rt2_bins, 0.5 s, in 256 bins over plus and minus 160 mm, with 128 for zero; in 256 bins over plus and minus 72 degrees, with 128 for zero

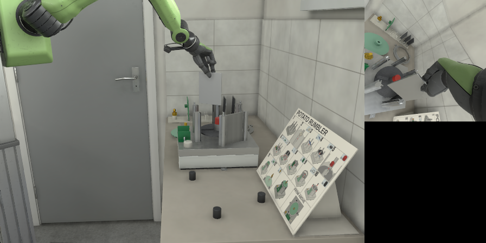R 598 -427 1146, 25 -35 -90, 93 35 12, 0, tips 15 41 123, 23 53 125, 6 54 125, -10 43 56. Base. Camera -378 -1316 1360, 65 70 -30, 73 -68 -2

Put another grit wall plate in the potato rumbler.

0 128 128 104 128 128 128 255 128 128 128 128 128 128 128 128 128 128 128 128 128 128 128
